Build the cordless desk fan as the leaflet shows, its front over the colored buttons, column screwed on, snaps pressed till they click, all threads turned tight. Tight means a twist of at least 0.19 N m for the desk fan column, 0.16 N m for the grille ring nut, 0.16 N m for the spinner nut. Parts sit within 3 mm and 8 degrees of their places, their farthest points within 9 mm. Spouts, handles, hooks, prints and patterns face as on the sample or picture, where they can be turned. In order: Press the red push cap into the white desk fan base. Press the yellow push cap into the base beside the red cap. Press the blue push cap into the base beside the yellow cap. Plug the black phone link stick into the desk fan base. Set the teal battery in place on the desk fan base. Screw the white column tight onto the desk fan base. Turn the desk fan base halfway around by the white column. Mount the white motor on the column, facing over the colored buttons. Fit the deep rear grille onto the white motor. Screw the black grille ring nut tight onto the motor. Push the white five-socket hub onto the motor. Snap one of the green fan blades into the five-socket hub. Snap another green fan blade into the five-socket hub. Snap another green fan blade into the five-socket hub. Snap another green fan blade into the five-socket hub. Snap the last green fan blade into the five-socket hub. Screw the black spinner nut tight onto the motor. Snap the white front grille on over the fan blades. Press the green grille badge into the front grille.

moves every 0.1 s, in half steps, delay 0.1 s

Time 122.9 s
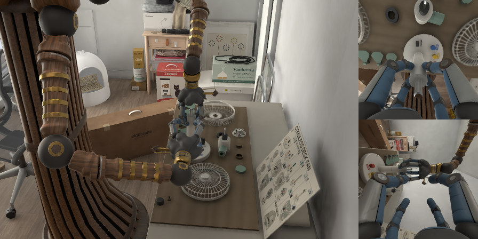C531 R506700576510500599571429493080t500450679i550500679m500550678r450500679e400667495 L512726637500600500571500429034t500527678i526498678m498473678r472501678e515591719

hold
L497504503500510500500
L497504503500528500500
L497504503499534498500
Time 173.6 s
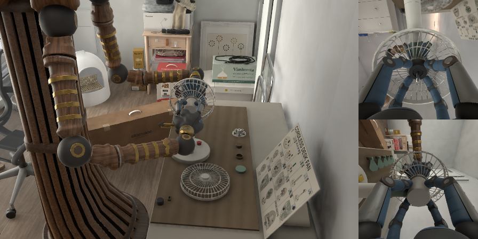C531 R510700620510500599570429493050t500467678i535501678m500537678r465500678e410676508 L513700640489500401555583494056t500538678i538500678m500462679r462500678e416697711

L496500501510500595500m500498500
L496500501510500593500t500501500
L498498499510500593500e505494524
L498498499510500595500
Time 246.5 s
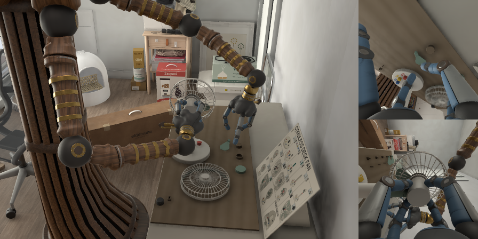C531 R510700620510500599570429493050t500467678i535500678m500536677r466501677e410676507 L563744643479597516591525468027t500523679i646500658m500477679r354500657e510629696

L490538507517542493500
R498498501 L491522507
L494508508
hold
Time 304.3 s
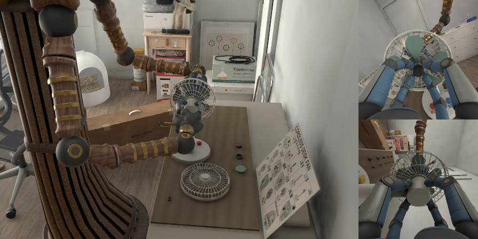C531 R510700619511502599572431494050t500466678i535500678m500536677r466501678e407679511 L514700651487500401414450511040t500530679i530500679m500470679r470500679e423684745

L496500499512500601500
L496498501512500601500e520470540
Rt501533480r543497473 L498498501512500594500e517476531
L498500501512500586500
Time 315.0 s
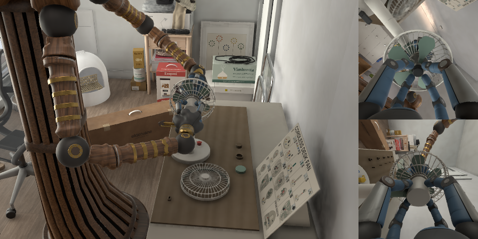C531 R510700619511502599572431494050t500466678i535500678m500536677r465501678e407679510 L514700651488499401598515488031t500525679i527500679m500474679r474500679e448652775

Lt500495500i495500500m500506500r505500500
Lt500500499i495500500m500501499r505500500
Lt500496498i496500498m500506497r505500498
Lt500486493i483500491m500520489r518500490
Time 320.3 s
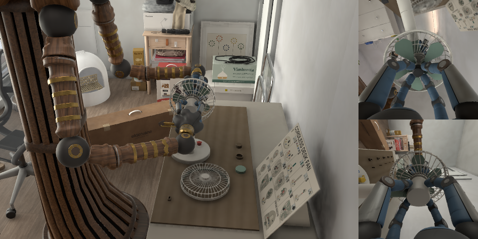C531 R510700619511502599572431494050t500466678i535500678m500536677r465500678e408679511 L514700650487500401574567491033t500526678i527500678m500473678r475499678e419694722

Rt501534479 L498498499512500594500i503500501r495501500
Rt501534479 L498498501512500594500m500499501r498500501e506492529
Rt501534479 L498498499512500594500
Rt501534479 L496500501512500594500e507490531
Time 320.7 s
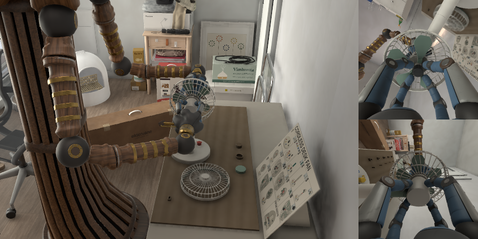C531 R510700619511502599572431494050t500466678i535500678m500536677r465500678e408679511 L514700650487500401502600500040t500530678i530500679m500470679r470500679e419693727

Rt501534479 L496498501512500594500
Rt501534479 L497498503512500594500
Rt501534479 L498498499513500596500e509486531
Rt501534479 L498500501513500598500
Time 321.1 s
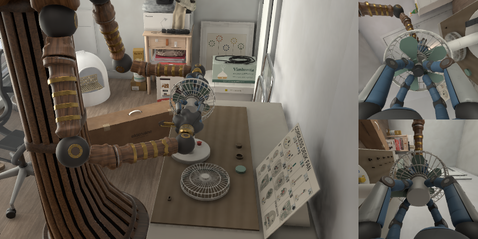C531 R510700619511502599572431494050t500466678i535500678m500536677r465500678e408679510 L514700650487500401442581508040t500530678i530500679m500470679r470500679e420690734

Rt501534479 L498500501511500599500e510482537
Rt501534479 L498498501511500599500
Rt501534479 L498498501513500598500
Rt501534479 L498500501513500598500e513480538
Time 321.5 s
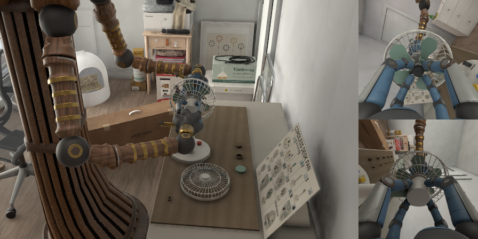C531 R510700619511502599572431494050t500466678i535500678m500536677r465500678e408679511 L514700650487500401403519513040t500530678i530500679m500470679r470500679e422687741

Rt501534479 L496500499514500600500
Rt501534479 L496498501514500602500e516474541
Rt501534479 L498498501512498603500
Rt501534479 L498500501512498603500e520470542
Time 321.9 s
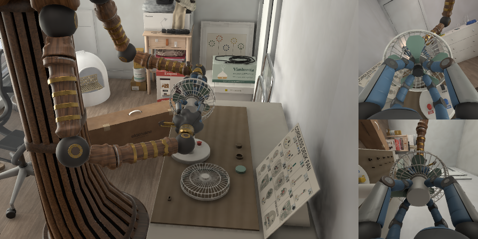C531 R510700619511502599572431494050t500466678i535500678m500536677r465500678e408679511 L514700650487500401417445511040t500530678i530500679m500470679r470500679e425681750

Rt501534479 L498500499513500598500e519476532
Rt501534479 L498498501513500590500
Rt501534479 L498498499510500587500
Rt501534479r539494477 L498498501512498594500
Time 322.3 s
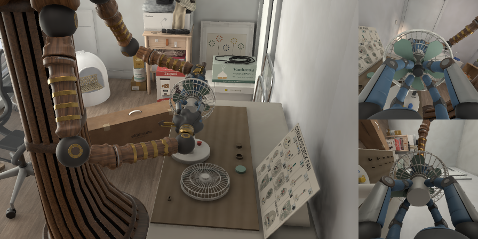C531 R510700619511502599572431494050t500466678i535500678m500536677r465500678e408679510 L514700650487500401474404504040t500530678i530500679m500470679r470500679e429676757

Rt501534479 L496498499514500602500e530460541
Rt501534479 L498498501513500606500
Rt501534479 L498500501514500608500e540452539
Rt501534479 L498500501514498608500
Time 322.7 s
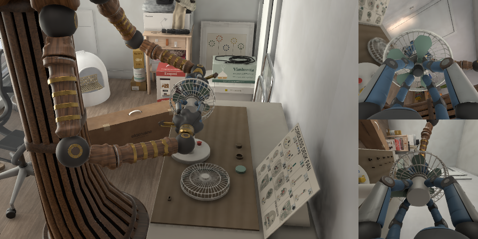C531 R510700619511502599572431494050t500466678i535500678m500536677r465500678e407679510 L514700650487500401559420492040t500530678i530500679m500470679r470500679e436667766

Rt501534479 L498498501516498608500e543446536
Rt501534479 L498498499514500608500
Rt501534479 L498498499514500608500e553444527
Rt501534479 L498498499514500608500
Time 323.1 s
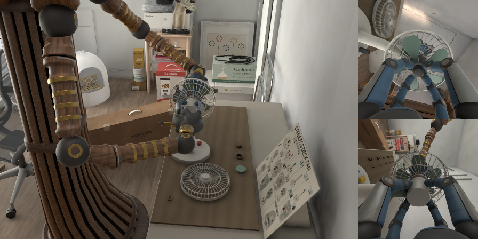C531 R510700619511502599572431494050t500466678i535500678m500536677r465500678e407679510 L514700650487500401599491487040t500530678i530500679m500470679r470500679e445655773

Rt501534479 L498498501514500600500
Rt501534479 L498498499509500562500
Rt501534479m503459474
Rt501534479 L496498499501500502500
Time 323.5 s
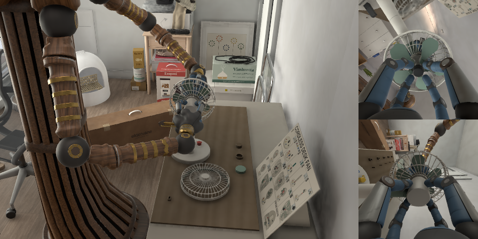C531 R510700619511502599573431494050t500466678i535500678m500536677r465500678e407679510 L514700650487500401595529488040t500530678i530500679m500470679r470500679e452647776

Rt502534479
Rt502534479 Lt500498500i498500500m500504500r503500500
Rt502534479 Lt500496500i495500500m500506500r505500500
Rt502534479 Lr505500500
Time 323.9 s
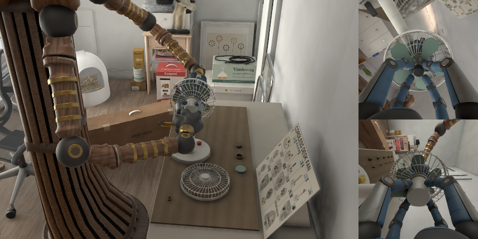C531 R510700619511502599572431494050t500466678i535500678m500536677r465500678e407679510 L514700651487500401595529488034t500527679i527500679m500474679r473500679e451647776

Rt502534479 Lt500496500i495500500m500506499r506500500
Rt502534479 Lt500496501i495500500m500506500r506500500
Rt502534479 Lt500496500i495500500m500506500r506500500
Rt502534479 Lt500495500i495500500m500500499r501500499
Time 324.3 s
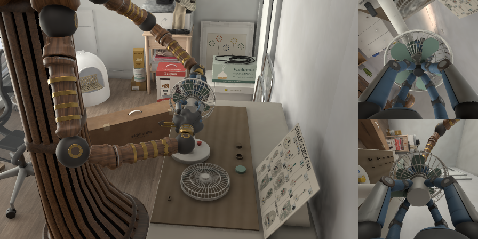C531 R510700619511502599572431494050t500466678i535500678m500536677r465500678e407679510 L514700651487500401595529488026t500524680i523500680m500478680r477500680e451647776

Rt502534479 Lt500495497i493500496m500509495r509500495
Rt502534479 Lt500486492i480500488m500522487r522500487
Rt502534479 Lt500483489i475500483m500528483r528500483
Rt502534479 L498498499499500496500i476500485m500527484r526500484
Rt502534479 L498498501495500474500t500484491r526500485e478532488
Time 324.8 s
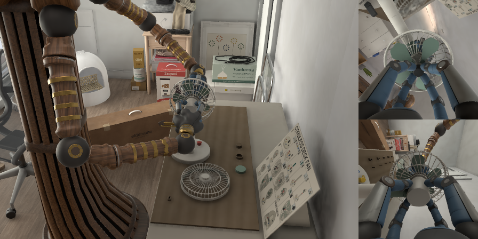C531 R510700619511502599573431494050t500466678i535500678m500536677r465500678e407679510 L514700650487500401595528488023t500522678i521500678m500479679r478500679e451648776

Rt502534479r539493477 L498498501492500450500m500526485e449562475
Rt502534479i454496470 L498498501491500432500t500483491i475500485m500527484r527499484e441570467
Rt502534479i453496470m503459475 L498498501490498422500t500480489i472500482m500530481r530499481
Rt502534479i453497469 L500498500488498414500t500477486i467500478m500535477r535499477
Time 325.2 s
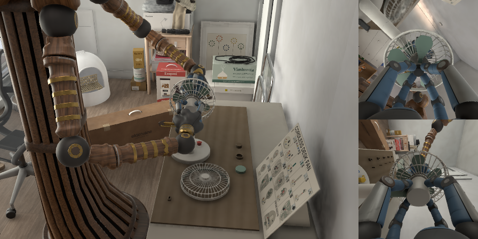C531 R510700619511502599572431494050t500466678i535500678m500536677r465500678e407679511 L514700650487500401598488487023t500522678i521500678m500479679r478500679e440661770

Rt502534479 L500498500487500402500
Rt502534479 L498498501487500394500m500535476e469548463
Rt502534479 L498498501486500392500
Rt502534479 L498498501486500392500
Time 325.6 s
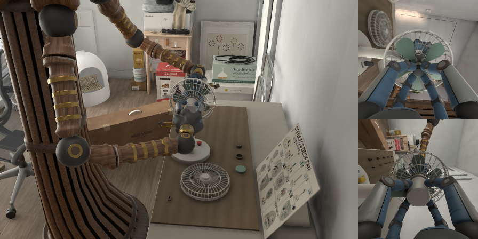C531 R510700619511502599572431494050t500466678i535500678m500536677r465500678e407679511 L514700650487500401563423492023t500522678i521500678m500480678r479500678e432671762

Rt502534479 L498498499486500392500e474542453
Rt502534479 L498498499485500396500e483532461
Rt502534479 L498498501486500406500e490520474
Rt502534479i453497470 L498498501488500414500
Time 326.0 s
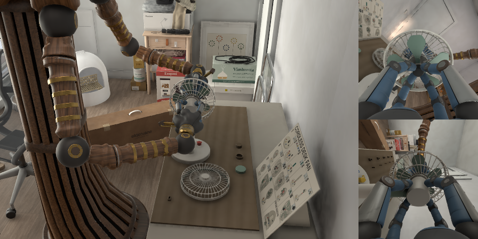C531 R510700619511502599572431494050t500466678i535500678m500536677r465500678e408679511 L514700650487499401481402503023t500522678i521500678m500480678r479500678e427679754

Rt502534479i453497469 L498498501489500410500
Rt502534479i453497470 L498498501487500402500e489526460
Rt502534479 L498498501486500400500
Rt502534479i453497469 L498498501486500400500
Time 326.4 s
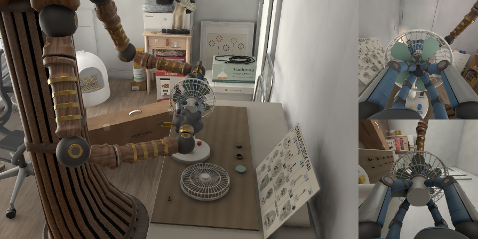C531 R510700619511502599572431494050t500466678i535500678m500536677r465500678e408679511 L514700650487499401428432510023t500522678i521500678m500480678r479500679e423684745

Rt502534479 L498498499488500399500e494520462
Rt502534479 L498498501489500401500
Rt502534479 L498498501487500402500
Rt502534479 L496498501487500402500e497514468
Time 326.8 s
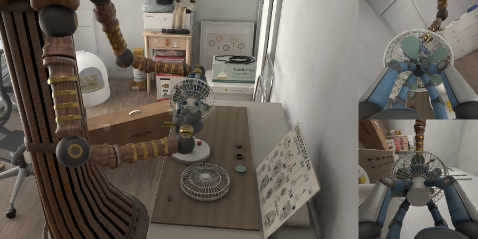C531 R510700620511502599572431494050t500466678i535500678m500536677r465500678e408679511 L514700650488500401401501512023t500522678i521500678m500480678r479500678e420689736

Rt502534479i454497470m502459475 L498498499489500401500
Rt502534479 L498498501489500401500
Rt502534479i453497469 L498500501487500402500e501512473
Rt502534479 L498500501487500402500
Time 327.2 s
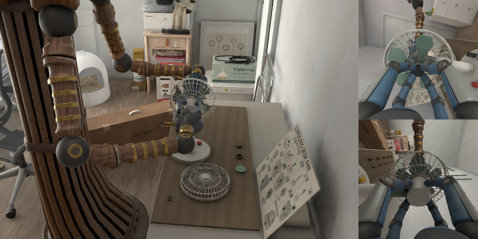C531 R510700619511502599572431494050t500466678i535500678m500536677r465500678e408679511 L514700650488499401428569509023t500522678i521500678m500480678r479500678e419692729

Rt502534479 L498498501487500404500
Rt502534479 L496498501490500405500e502506479
Rt502534479 L498498501490500405500
Rt502534479 L498500501488500406500e501504483
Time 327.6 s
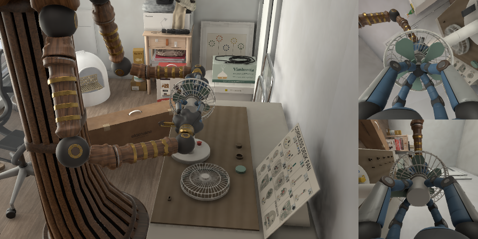C531 R510700619511502599572431494050t500466678i535500678m500536677r465500678e408679510 L514700650487500401492600501023t500522678i521500678m500480678r479500678e419694724

Rt502534479 L498500501488500406500
Rt502534479 L496498501488498406500e502504485
Rt502534479 L498498501488498406500
Rt502534479 L498498501488500406500
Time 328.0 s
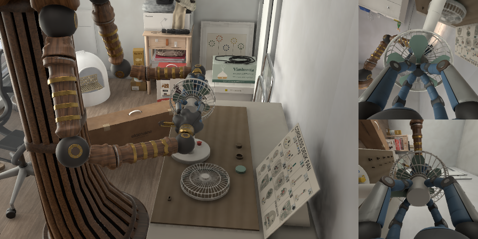C531 R510700619511502599572431494050t500466678i535500678m500536677r465500678e407679511 L514700650487499401559580492023t500522678i521500678m500480678r479500678e419695719

Rt502534478 L498500501488500406500e504502491
Rt502534478 L498500501487498404500
Rt502534479 L498498501490498422500
Rt502534479 L498498501495500462500
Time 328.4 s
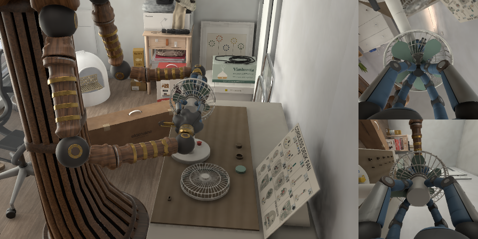C531 R510700619511502599572431493050t500466678i535500678m500536677r465500678e407679511 L514700650487499401597522488023t500522678i521500678m500480678r479500679e419696715

Rt502534479 L498498501499500490500
Rt502534479 Lt500479487i469499480m499532479r532499479
Rt502534479i454497470r538493478 Lt500484491i477499486m499525485r525499485
Rt502534479i453497470 Lt500491495i487500493m499515492r514499492
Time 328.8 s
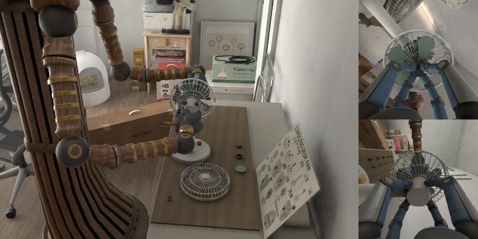C531 R510700619511502599572431493050t500466678i535500678m500536677r465500678e407679511 L514700650487500401598512487023t500522678i521500678m500479679r479500679e419696715

Rt502534479i453497469 L498498501499500496500t500499499i498500499m500502499r502500499
Rt502534479 L498500501500500508500t500501500i501500500m500499500r499500500
Rt502534479i453497470 L498500501504500536500t500501500i501500500m500499500r499500500
Rt502534479 L498498501508500564500t500502499i501500499m500499499r499500499e502494522
Rt502534479 L496498499511500582500i502500499m500498499r498501499e501490541
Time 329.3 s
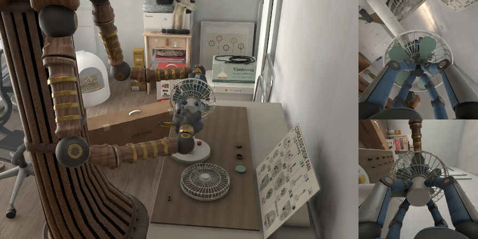C531 R510700619511502599572431493050t500466678i535500678m500536677r465500678e407679511 L514700650487499401595529488028t500524678i523501679m501477679r476499679e419696717

Rt502534479 L496498501513500592500t500506500i506500499m499493499r494501499
Rt502534479i454496470 L497498503512500594500t500505501i506499500m499493500r494501500e504492528
Rt502534479 L498498501512500594500i505499501m500495500
Rt502534479 L498500499512500594500m500498501r498500501e505492526
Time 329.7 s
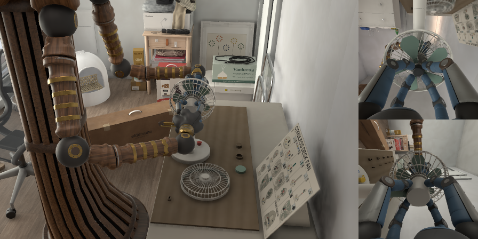C531 R510700619511502599572431494050t500466678i535500678m500536677r465500678e407679511 L514700650487500401546588494040t500529678i529500678m500470678r471500678e419694723

Rt502534479 L498498499512500594500
Rt502534479 L496500501512500594500
Rt502534479i453497469 L497500503513500596500e506490529
Rt502534479 L498498501510500595500
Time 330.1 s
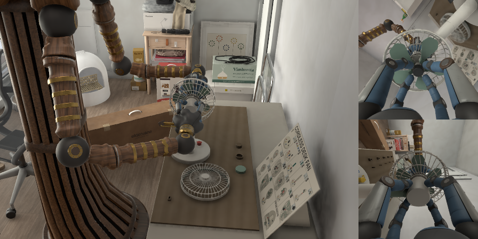C531 R510700619511502599572431494050t500466678i535500678m500536677r465500678e407679511 L514700650488500401485599502040t500530679i530500678m500470679r470500679e419692729

Rt502534479 L498498501507500560500
Rt502534479i454496470 L498498499502500522500
Rt502534479
Rt502534479i453496470
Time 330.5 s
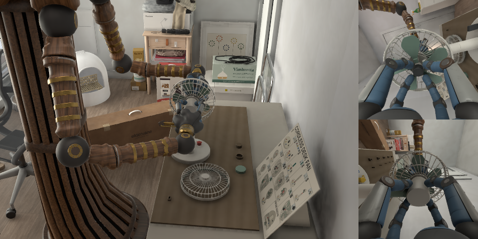C531 R510700619511502599572431494050t500466678i535500678m500536677r465500678e408679511 L514700650488499401450586506040t500530679i530500678m500470679r470500679e419692731

Rt502534479 Lt500498500i499500500m500503500r503500500
Rt502534479 Lt500495500i496500500m500506500r505500500
Rt502534479i454496470m503460475 Lr506500500
Rt502534479 Lt500495500i496500500m500506499r506500499
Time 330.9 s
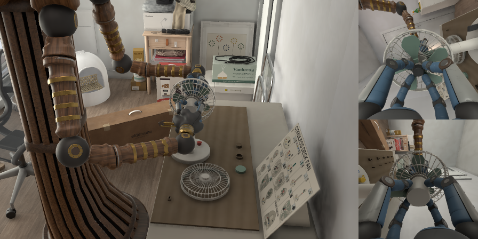C531 R510700619511502599572431494050t500466678i535500678m500536677r465500678e407679511 L514700650488499401450587506032t500526679i527500679m500474679r474500679e419692731

Rt502534479 Lt500495500i495500500m500506499r506500499
Rt502534479 Lt500495500m500505500r505500500
Rt502534479 Lt500501500i495500500m500501500r500499500
Rt502534479 Lt500496498i495500498m500506497r505500497
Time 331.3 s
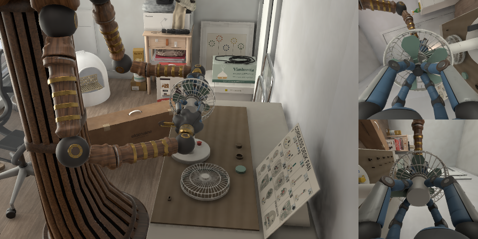C531 R510700619511502599572431494050t500466678i535500678m500536677r465500678e407679511 L514700650488499401450587506027t500524679i523500679m500477679r477500679e419692731

Rt502534479 Lt500486492i482500490m500519489r519500489
Rt502534479 Lt500478487i472500482m500530481r530500481
Rt502534479 L498498501499500498500t500482490i477500486m500525485r525500485
Rt502534479 L496498501499500482500r524500486e505498505
Rt502534479 L496500501496502464500
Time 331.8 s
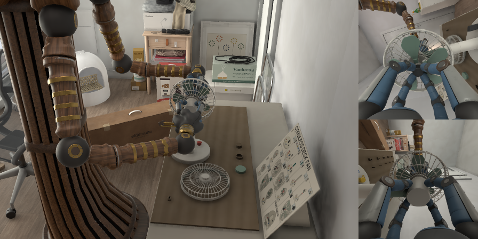C531 R510700619511502599572431494050t500466678i535500678m500536677r465500678e408679511 L514700650487499401452588506023t500522678i522499678m500479678r479500678e419691731

Rt502534479 L496500501492502444500
Rt502534479 L498498501490500428500t500481489i474501484m500528483r527500483
Rt502534479 L498498501490498428500t500478487i471501481m500531480r530500480e500506484
Rt502534479 L498500501492500434500t500476485i468501478m500534477r533500477
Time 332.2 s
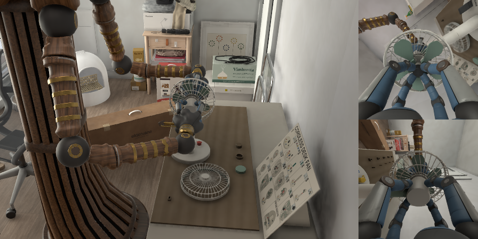C531 R510700619511502599572431494050t500466678i535500678m500536677r465500678e408679511 L514700650487499401495600500023t500522678i522499678m500479678r479500678e419693727

Rt502534479 L496500501493500438500r533500478
Rt502534479i453497470 L496498501493500440500m501534477
Rt502534479i454497471r538492478 L498498501493500440500i469503479m503534477e504502491
Rt502534479 L498498501491500440500i469505480r534496478
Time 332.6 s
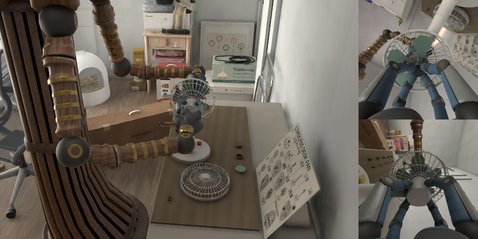C531 R510700619511502599572431494050t500466678i535500678m500536677r465500678e408679511 L514700650487500401546589494022t500521678i521496677m496479678r479503678e419694723

Rt502534479i454497470 L497498503495500460500
Rt502534479i453497470m502460476 Lt500477486i470507480m507533477r534493477
Rt502534479i454497470
Rt502534479 Li470509480m509533477r534492477
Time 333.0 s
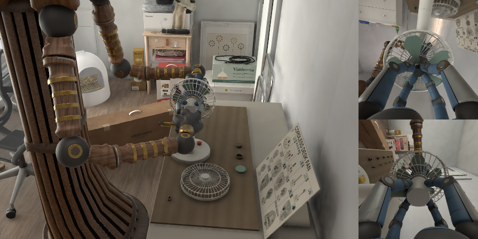C531 R510700619511502599572431493050t500466678i535500678m500536677r465500678e407679511 L514700650487500401560579492022t500521678i520496677m495479678r479504678e419694722

Rt502534479 L498498501499500496500
Rt502534479 L498500501498500484500
Rt502534479 L496500501496502470500
Rt502534479i453497470 L496498501497502476500t499477486i470510480m509533478r534491477
